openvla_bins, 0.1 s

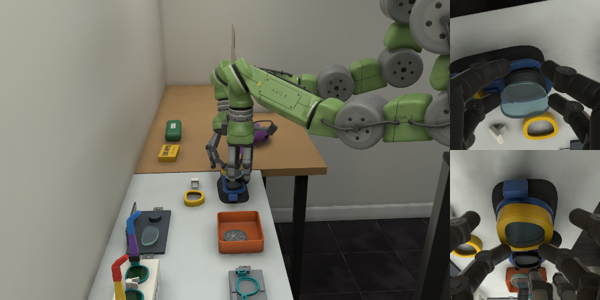R 16 38 1174, 5 100 -3, 100 -5 6, 82, tips 18 -49 147, 18 49 147, -18 21 146, -18 -22 146. L 42 57 1077, 2 91 40, -15 40 -90, 27, tips 18 21 147, 18 -21 147, -18 -31 147, -18 32 147. Base. Camera 568, -2 -91 -40

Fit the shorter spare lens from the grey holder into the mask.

128 128 128 128 128 128 166 128 128 128 128 128 128 128 130 128 128 128 128 129 134 131 128 126 129 55 128 128 128 128 128 128 128 128 128 128 128 128 128 128 128
